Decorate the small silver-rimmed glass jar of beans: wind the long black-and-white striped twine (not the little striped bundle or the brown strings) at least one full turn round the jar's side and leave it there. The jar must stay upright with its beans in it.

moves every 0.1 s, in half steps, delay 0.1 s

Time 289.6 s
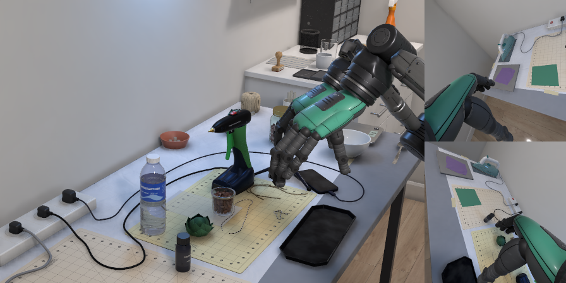C522 R557634582501600500404501473096t515488623i521606624m504606625r487607622l472604602e634642620 L542605487500600501596500526096t515512623i521394624m504394625r487393622l472396602e605582420

hold
Rm500498500
Ri498500500m500481499r500489501l500498501
Ri496500500m500456485r500458494l502476507
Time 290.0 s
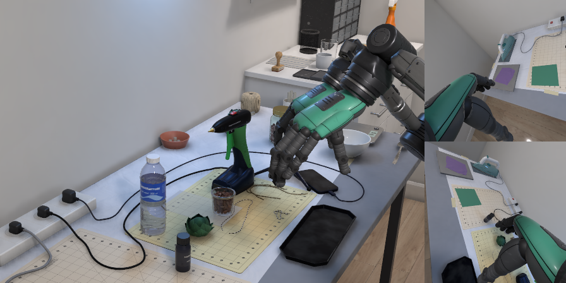C522 R557634582501600500404501473096t515488623i521606624m504604625r487606622l472604602e634642620 L542605487500600501596500526096t515512623i521394624m504394625r487393622l472396602e605582420

Ri495500500m502446462r502437467l506446496
Rm502461457r503451448l507440468
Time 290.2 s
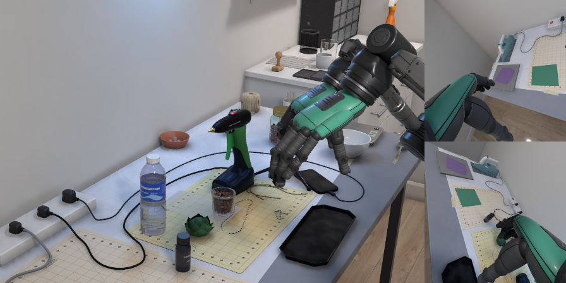C522 R557634582501600500404501473080t515488623i517606624m504559608r488560612l474574609e634642620 L542605487500600501596500526096t515512623i521394624m504394625r487393622l472396602e605582420

Ri498500500m502484471l505464455
Rl501490466
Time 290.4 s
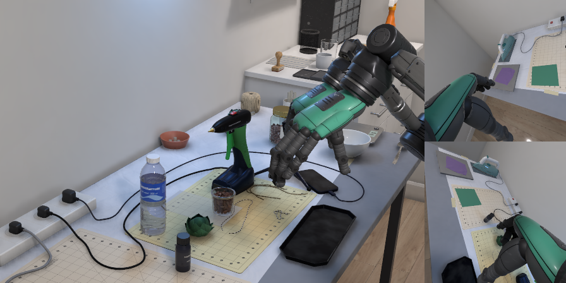C522 R557634582501600500404501473072t515488623i516604624m506545584r490540579l478540585e634642620 L542605487500600501596500526096t515512623i521394624m504394625r487393622l472396602e605582420

Rm500499494l500501485
Ri500499500m500500495r500501495
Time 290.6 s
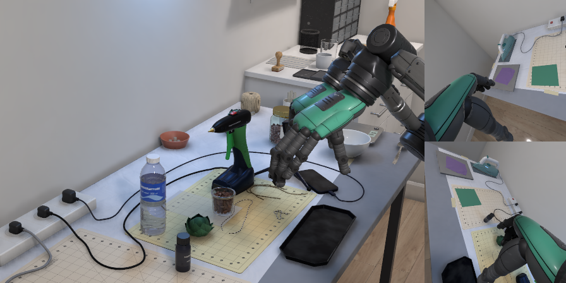C522 R557634582501600500404501473072t515488623i515605624m506543578r490539570l478538562e634642620 L542605487500600501596500526096t515512623i521394624m504394625r487393622l472396602e605582420

R495506506500504500500t500506501i500494501l500501497
R483516518500510500500t500511501i500489501
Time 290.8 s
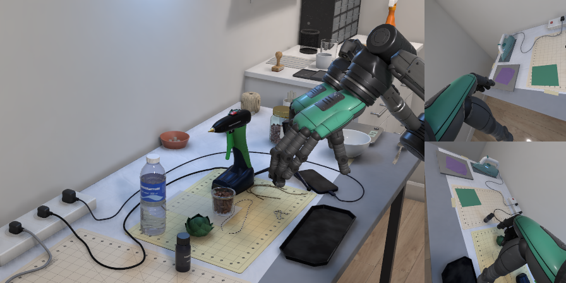C522 R557634582501600500404501473071t515488623i515604624m506544575r490540568l479539561e634642620 L542605487500600501596500526096t515512623i521394624m504394625r487393622l472396602e605582420

R471528530500518500500t500512501i500486498
R463540538500524500500t500511499i500486492
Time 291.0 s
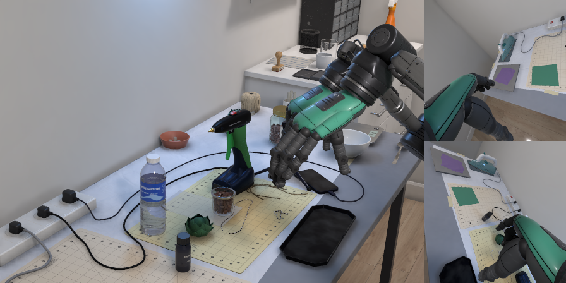C522 R553637585501600500402501480055t515498624i515593625m506544574r490540566l478539559e635642620 L542605487500600501596500526096t515512623i521394624m504394625r487393622l472396602e605582420

R459548541501528503500t500511493i500487484
R458554542501530503500t500513485i501489486
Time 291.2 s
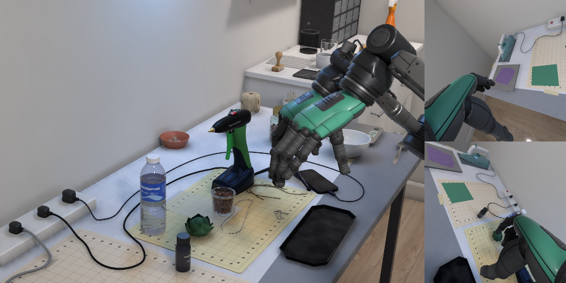C522 R549642589501600500401501490042t515506623i515582616m506544574r490540566l478539559e636643619 L542605487500600501596500526096t515512623i521394624m504394625r487393622l472396602e605582420

R458558542501530503500t500510485i501490492
R459560541501530503500t500508489i501490497
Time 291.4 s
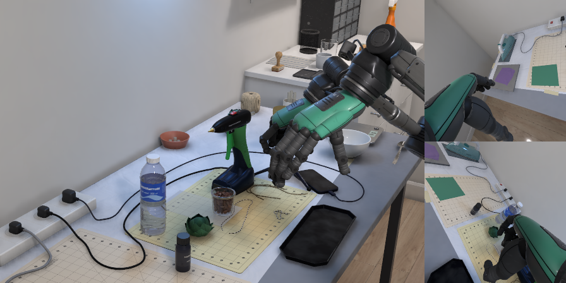C522 R544648594500600500400500500030t516514611i516576608m506544574r490540566l478539559e637643619 L542605487500600501596500526096t515512623i521394624m504394625r487393622l472396602e605582420

R463562538501530503500t501511495i501489499e506494501
R465566537501530503500i501495500
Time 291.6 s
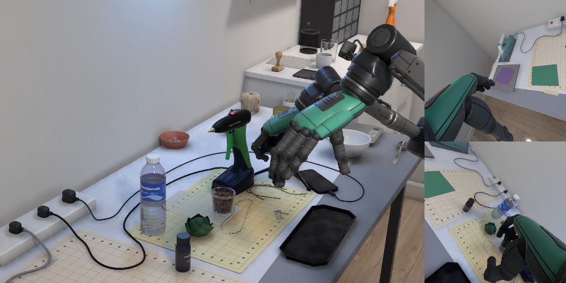C522 R541653597500600500400500508025t516518607i517570608m506544574r490540566l478539559e637643619 L542605487500600501596500526096t515512623i521394624m504394625r487393622l472396602e605582420

R466568535501530503500t502510499i501495500
R468570531501530503500t501507500i500496500
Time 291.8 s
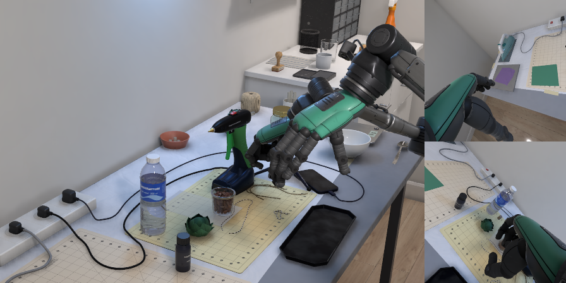C522 R537660601500600500402500519016t517524606i517567608m506544574r490540566l478539559e638642619 L542605487500600501596500526096t515512623i521394624m504394625r487393622l472396602e605582420

R469572530502530501500t501506500
R471574529502530501500t500499499i501496498m500500499r500500499
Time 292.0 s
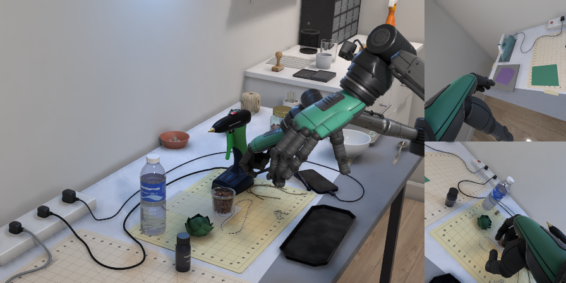C522 R534667604499600500404499530009t517529606i518564608m506543574r490540566l478539559e637642619 L542605487500600501596500526096t515512623i521394624m504394625r487393622l472396602e605582420

R475574526501530503500t500497500i500499500m500500501r499500500e488490503
R477576522501530503500t500499500m500500501r499500500
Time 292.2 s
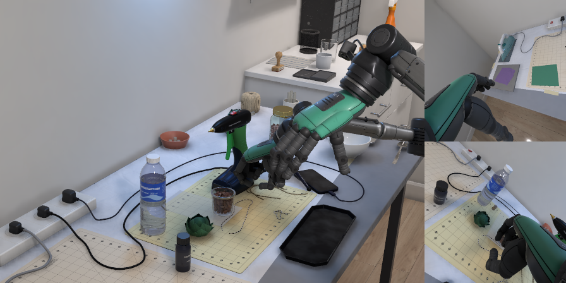C522 R531675607500600501408499540008t518529606i518562607m506543574r490540566l478539559e636642620 L542605487500600501596500526096t515512623i521394624m504394625r487393622l472396602e605582420

R478578519501530503500t500504499i500495499m500500499r500500499l501500499
R481578518501530503500t500502500i500500501m500501500r501500500l501500500
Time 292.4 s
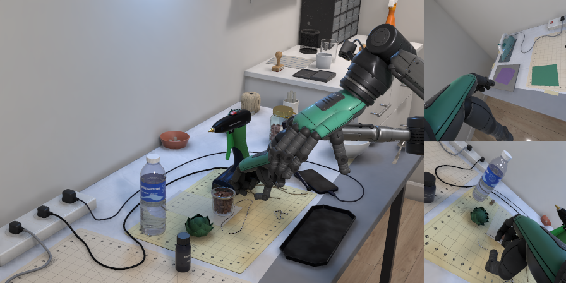C522 R529683609499600501413499549009t518529606i518562608m506543574r489540566l478539559e634641620 L542605487500600501596500526096t515512623i521394624m504394625r487393622l472396602e605582420

R483578514501524503500t500502500i500499500
R485576513501518503500t500500501i500503501m500500501r500500501e468484503
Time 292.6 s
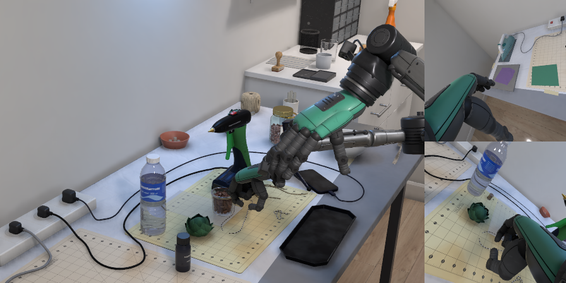C522 R527691611499600501419498558006t518531606i518561608m506544574r490540566l479539559e631640620 L542605487500600501596500526096t515512623i521394624m504394625r487393622l472396602e605582420

R489564510499510502500
R495552506500504500500i500501500
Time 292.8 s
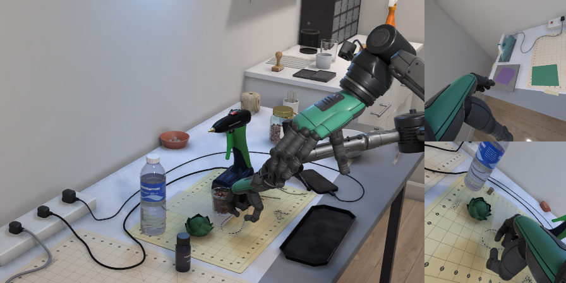C522 R525701613498600501422498563007t518531606i518563608m506544574r490540566l479539559e626638620 L542605487500600501596500526096t515512623i521394624m504394625r487393622l472396602e605582420

R497530503
R499514502
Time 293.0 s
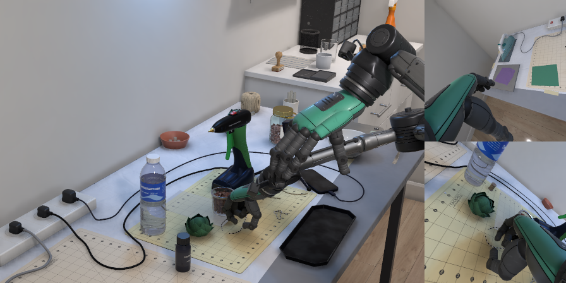C522 R525704613499600502423498563007t518531606i518563608m506544574r490540566l479539559e625637620 L542605487500600501596500526096t515512623i521394624m504394625r487393622l472396602e605582420

hold
hold
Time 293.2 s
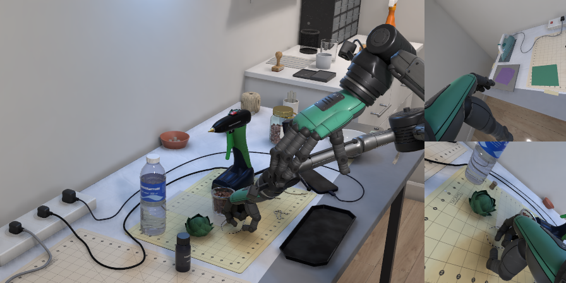C522 R524705613498600502423498563007t518531606i518563608m506544574r490540566l479539559e625637620 L542605487500600501596500526096t515512623i521394624m504394625r487393622l472396602e605582420

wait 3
R500504500
R497508501
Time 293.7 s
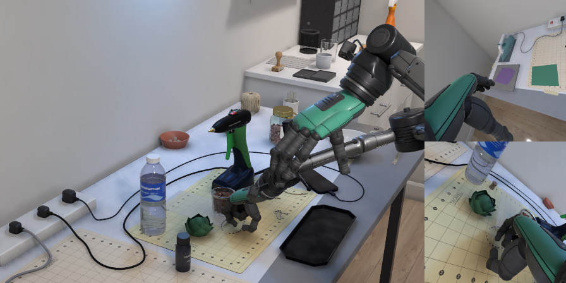C522 R524705613498600502423498563007t518531606i518563608m506544574r490540566l479539559e625637620 L542605487500600501596500526096t515512623i521394624m504394625r487393622l472396602e605582420

R497510503500502500500
R497510503
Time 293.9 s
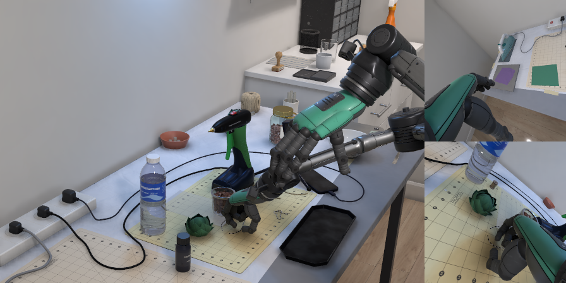C522 R524707614498600502423498564007t518531606i518563608m506544574r490540566l479539559e624637620 L542605487500600501596500526096t515512623i521394624m504394625r487393622l472396602e605582420

R497510503
R497510503499500502500
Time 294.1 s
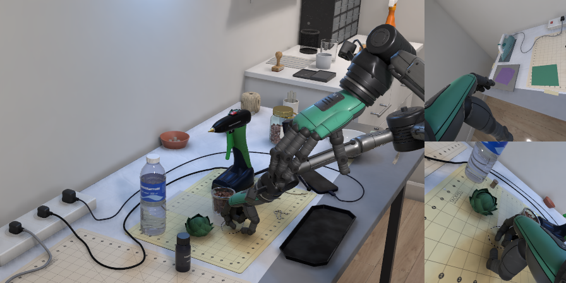C522 R524708614498600502423498564007t518531606i518563608m506544574r490540566l479539559e623636620 L542605487500600501596500526096t515512623i521394624m504394625r487393622l472396602e605582420

R499510502
R500510500
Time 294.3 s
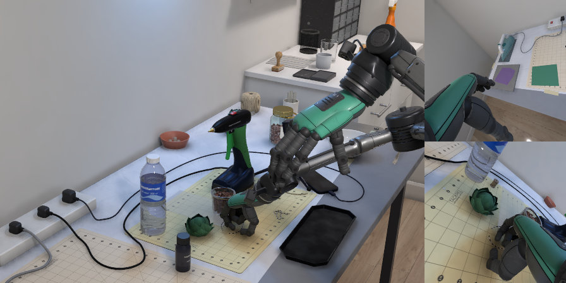C522 R523709614498600501423497564007t518531606i518563608m506544574r490540566l479539559e623637620 L542605487500600501596500526096t515512623i521394624m504394625r487393622l472396602e605582420

R500500500
hold
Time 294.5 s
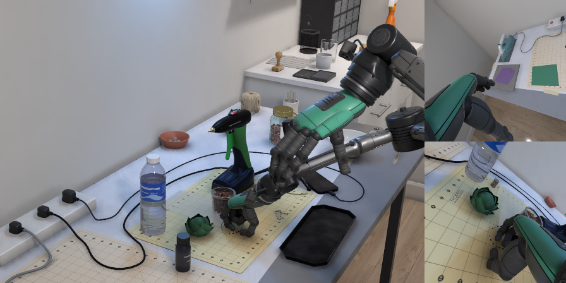C522 R523709614498600501423497564007t517531606i518563608m506544574r490540566l479539559e623637620 L542605487500600501596500526096t515512623i521394624m504394625r487393622l472396602e605582420

hold
hold
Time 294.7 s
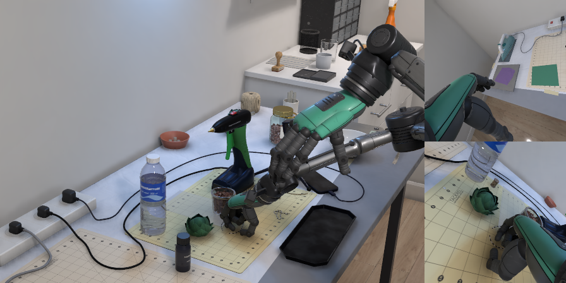C522 R523709614498600501423497564007t517531606i518563608m506544574r490540566l479539559e623637620 L542605487500600501596500526096t515512623i521394624m504394625r487393622l472396602e605582420

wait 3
R501502498
R501504498
hold
R502504501
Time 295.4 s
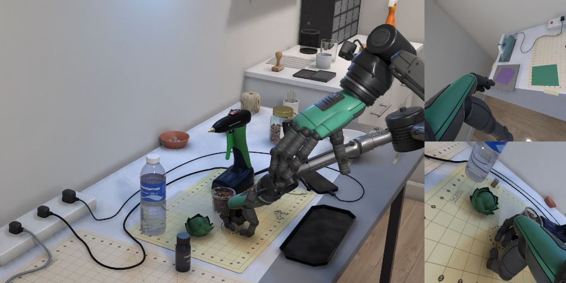C522 R523709614498600501423497564006t517532606i518563608m506544574r490540566l479539559e623637620 L542605487500600501596500526096t515512623i521394624m504394625r487393622l472396602e605582420

hold
Ri499500500
Rt500502501i500498500
Rt500504501i500495501
R500506500
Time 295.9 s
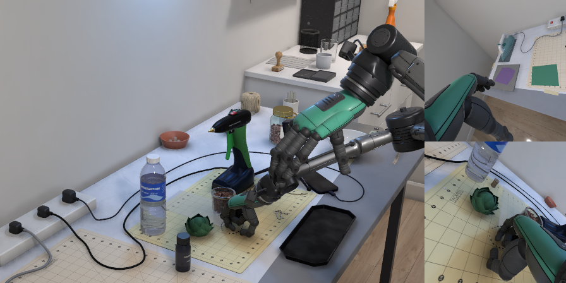C522 R523709614497600501423497564006t517532606i518562607m506543574r490540566l479539559e623637620 L542605487500600501596500526096t515512623i521394624m504394625r487393622l472396602e605582420

Rt500503500i500495500
Ri500495500
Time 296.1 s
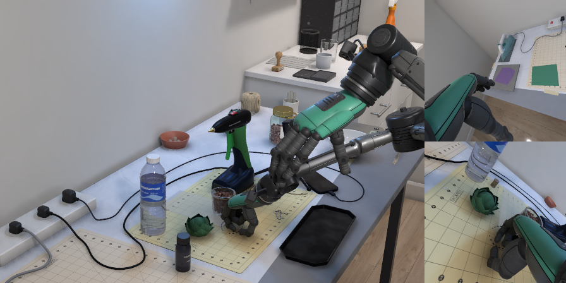C522 R523709614497600501423497564001t517535606i518558608m506543574r490540566l479539559e623637620 L542605487500600501596500526096t515512623i521394624m504394625r487393622l472396602e605582420

R502506501t500502500i500495500
Ri500496500
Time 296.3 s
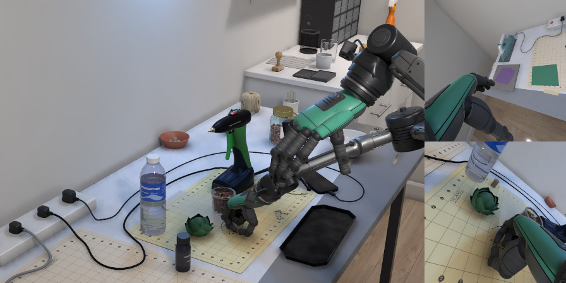C522 R523709614497600501423497564000t517536606i519556607m506543574r490540566l479539559e623637620 L542605487500600501596500526096t515512623i521394624m504394625r487393622l472396602e605582420

Rt500502500i500496500
Rt500503500
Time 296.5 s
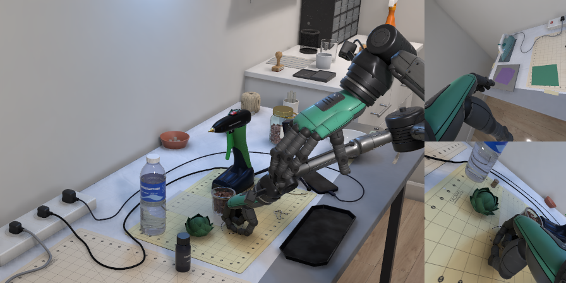C522 R523709614497600501423497564000t517537606i519554607m506543574r490540566l479539559e623637620 L542605487500600501596500526096t515512623i521394624m504394625r487393622l472396602e605582420

Rt500504500
hold
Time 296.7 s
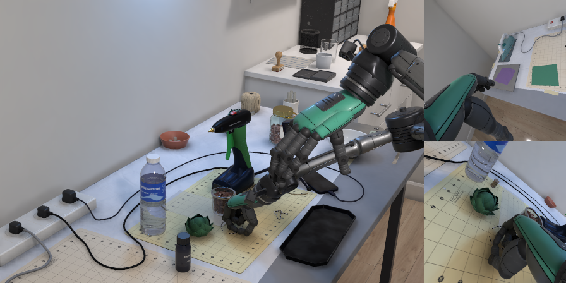C522 R523709614497600501423497564000t517539606i519552607m506543574r490540566l479539559e623637620 L542605487500600501596500526096t515512623i521394624m504394625r487393622l472396602e605582420

Rt500504500
Rt500501499r500500499
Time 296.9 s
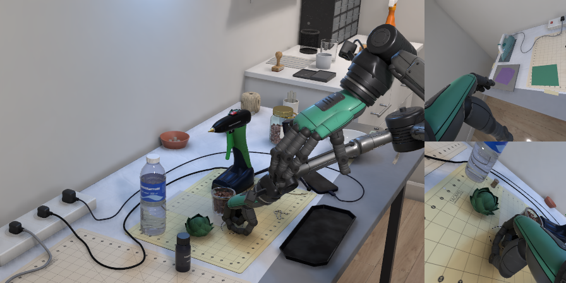C522 R523709614497600501423497564000t517540606i519552607m506543574r490540566l479539559e623637620 L542605487500600501596500526096t515512623i521394624m504394625r487393622l472396602e605582420

Rt501503498i501496498m500500497r500500497l500500498
Rt501504497i501494497
R503506499m500500497r500500497l501500497
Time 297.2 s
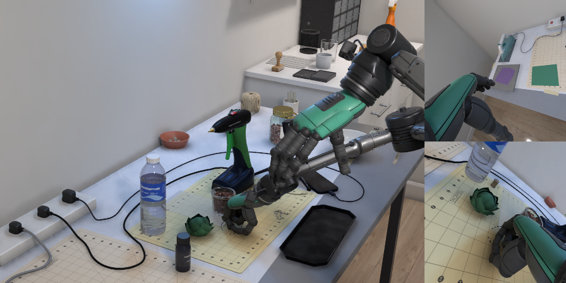C522 R523709614497600501423497564000t517540606i519552607m506543572r490540564l479539558e623637620 L542605487500600501596500526096t515512623i521394624m504394625r487393622l472396602e605582420

Rm500500497r500500497
Rm500500497r500500497l501501498
Rm500500497r500500497l500500498
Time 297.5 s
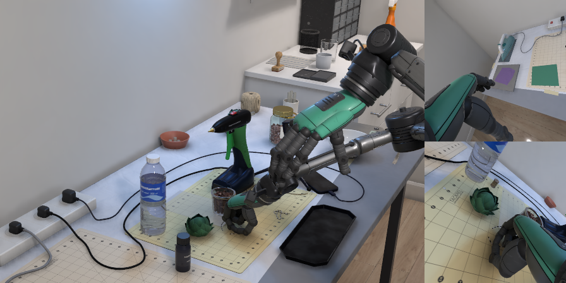C522 R523709614497600502423497564000t517540606i519552607m506544570r490540562l479539556e623637620 L542605487500600501596500526096t515512623i521394624m504394625r487393622l472396602e605582420

R504504500m500500497r500500497l500500498
R513498500501498498500m500500497l500500498
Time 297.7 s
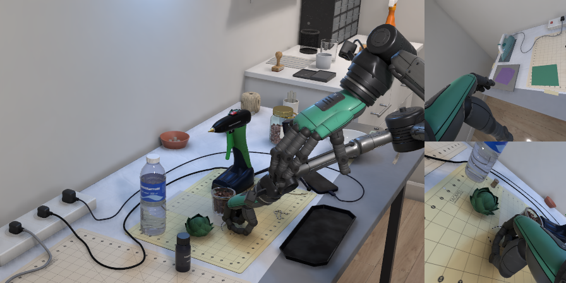C522 R523709614497600502423497564000t517540606i519552607m506544568r490540560l479540555e623637620 L542605487500600501596500526096t515512623i521394624m504394625r487393622l472396602e605582420

R524490500503494497500m500500497r500501498l500501498
R534480503503492497500m500500497r500501498l500501498
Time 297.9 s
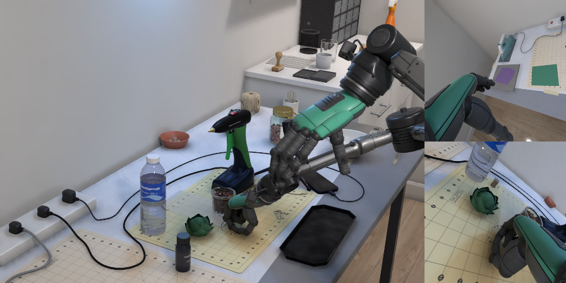C522 R524709614498600502423497564000t517540606i519551607m506544566r490540559l479540554e624637620 L542605487500600501596500526096t515512623i521394624m504394625r487393622l472396602e605582420

R545470508503490497500m500501498
R553468520506488496500r499501499l500501499
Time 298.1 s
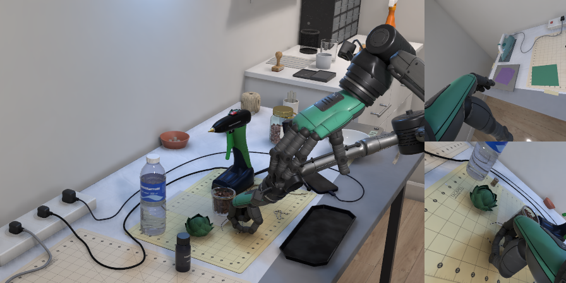C522 R527707614499600503421497561000t517540606i519551607m507544564r490540558l479540552e628639620 L542605487500600501596500526096t515512623i521394624m504394625r487393622l472396602e605582420

R555470530506488496500m500501499
R551474543506490496500r500501499l500501499
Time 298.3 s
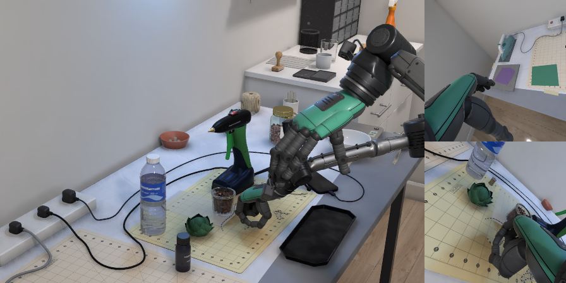C522 R534703617500600505418497557000t517540606i519551607m507544563r490541557l478541551e639642619 L542605487500600501596500526096t515512623i521394624m504394625r487393622l472396602e605582420

R545478551506490496500r500502499
R533484557505490498500e541492497
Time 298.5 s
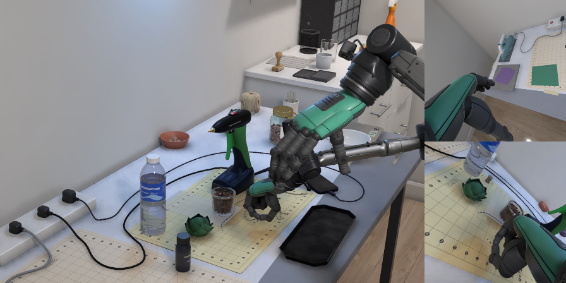C522 R538701620500600507416497554000t517540606i519551607m507545563r490541557l478542551e643643619 L542605487500600501596500526096t515512623i521394624m504394625r487393622l472396602e605582420

R522486563507490499500
R510490560508492497500
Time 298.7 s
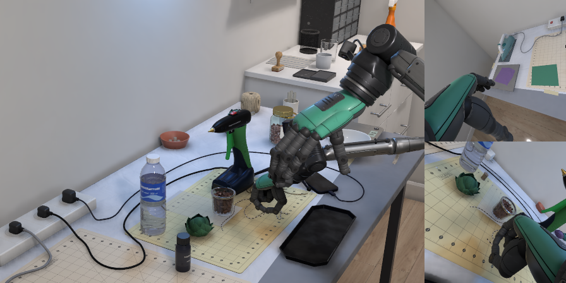C522 R542699628501600509414496550000t517540606i519551607m507545563r490543556l478542551e649641619 L542605487500600501596500526096t515512623i521394624m504394625r487393622l472396602e605582420

R501492551505492498500e501502498
R497496530e499506497
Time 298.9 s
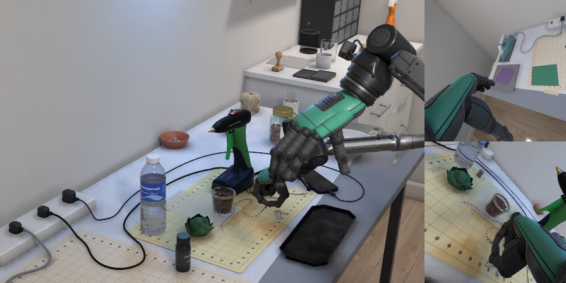C522 R543698633501599511413495548000t517540606i519551607m507545563r490543556l478542551e649641619 L542605487500600501596500526096t515512623i521394624m504394625r487393622l472396602e605582420

hold
hold
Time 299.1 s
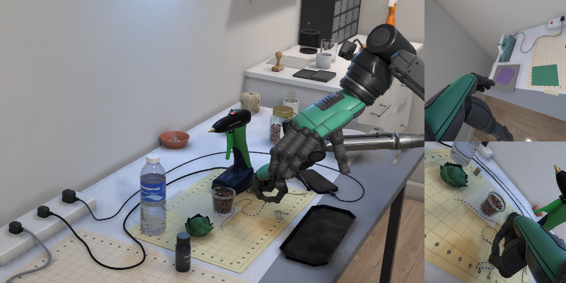C522 R543697637501599512411495546000t517540606i519551607m507545563r490543556l478542551e649642618 L542605487500600501596500526096t515512623i521394624m504394625r487393622l472396602e605582420

hold
hold
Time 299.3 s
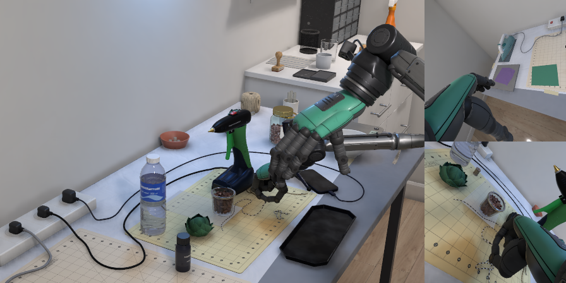C522 R543697637501599512411495546000t517540606i519551607m507545563r490543556l478542551e649642618 L542605487500600501596500526096t515512623i521394624m504394625r487393622l472396602e605582420

Re501526489
Re501550478
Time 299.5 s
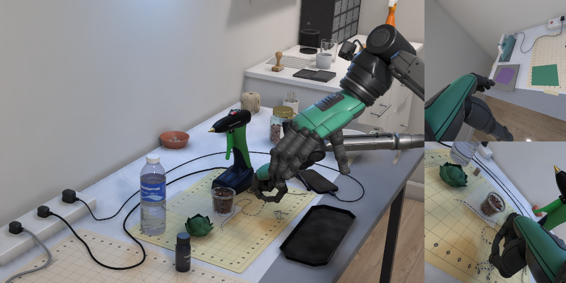C522 R543697636501599512411495546000t517540606i519551607m507545563r490543556l478542551e649642618 L542605487500600501596500526096t515512623i521394624m504394625r487393622l472396602e605582420

R500500500e498564471
Re495564467
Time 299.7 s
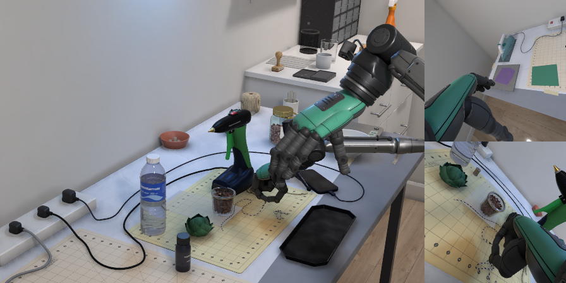C522 R543697637501599512411495546000t517540606i519551607m507545563r490543556l478542551e649647616 L542605487500600501596500526096t515512623i521394624m504394625r487393622l472396602e605582420

R500500500e491564463
Re488564459
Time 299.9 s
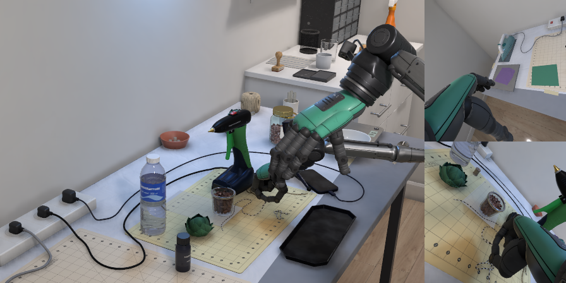C522 R543697637501599512411495546000t517540606i519551607m507545563r490543556l478542551e649653613 L542605487500600501596500526096t515512623i521394624m504394625r487393622l472396602e605582420

Re483562455
Re480560453
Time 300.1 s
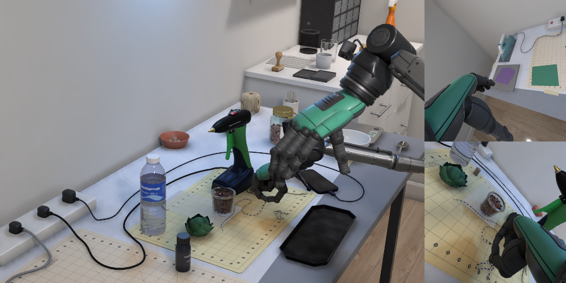C522 R543697637501599512411495546000t517540606i519551607m507545563r490543556l478542551e648660609 L542605487500600501596500526096t515512623i521394624m504394625r487393622l472396602e605582420

Re474556451
R497500507503500499500e473542463
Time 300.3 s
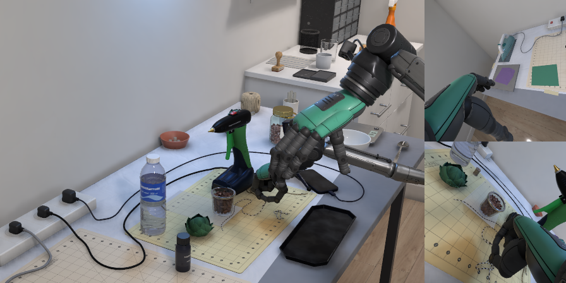C522 R543697637501599512411495546000t517540606i519551607m507545563r490543556l478542551e644669601 L542605487500600501596500526096t515512623i521394624m504394625r487393622l472396602e605582420

R488498525505496498500e474512490
R476496542508492497500
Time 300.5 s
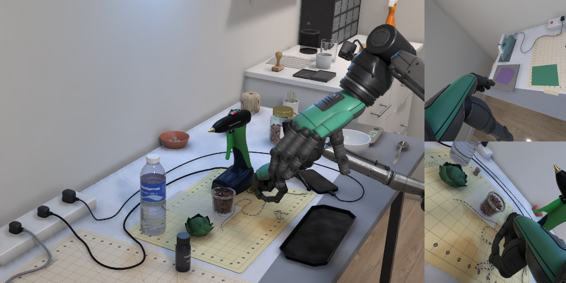C522 R542697638501599513411495546000t517540606i519551607m507545563r490543556l478542551e642671599 L542605487500600501596500526096t515512623i521394624m504394625r487393622l472396602e605582420

R461494555510490498500
R450496556510490498500
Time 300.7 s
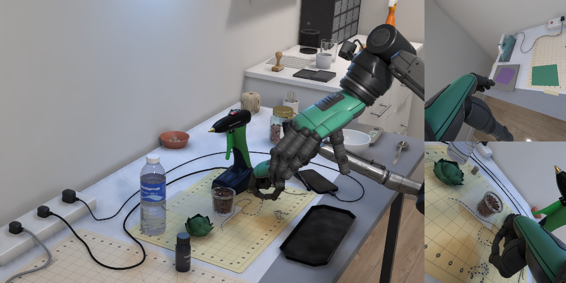C522 R540697641502599515410495543000t517540606i519551607m507545563r490543556l478542551e640670601 L542605487500600501596500526096t515512623i521394624m504394625r487393622l472396602e605582420

R436496552512488499500
R427496539513488500500
